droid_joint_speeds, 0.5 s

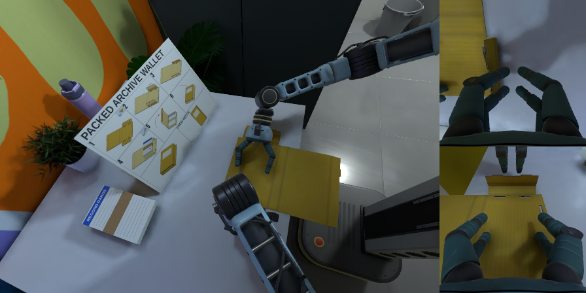R joints 37 23 -50 74 96 -58 17, 498 25 30, 0 85 -52, 100 0 0, 80, tips 19 -48 131, 19 48 131, -19 48 131, -19 -48 131. L joints 55 40 -62 92 64 -94 -46, 497 193 54, 0 -2 -100, 1 100 -2, 11, tips 19 15 131, 19 -12 130, -19 -13 130, -19 13 130. Torso joints 646. Base. Camera 451 286 644, 25 -43 -87, -95 -29 -13

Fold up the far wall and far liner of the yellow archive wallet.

[0.00, 0.00, 0.00, 0.00, 0.00, 0.00, 0.00, 0.28, 0.000, 0.000, 0.000, 0.000, 0.000, 0.000, 0.000, 0.000, 0.000, 0.000, 0.000, 0.000, 0.03, -0.05, -0.04, -0.02, -0.05, -0.04, 0.04, 0.81, 0.000, 0.002, -0.001, 0.000, -0.002, -0.001, 0.000, 0.000, 0.000, 0.000, 0.000, 0.000, 0.000, 0.000, 0.000, 0.000]
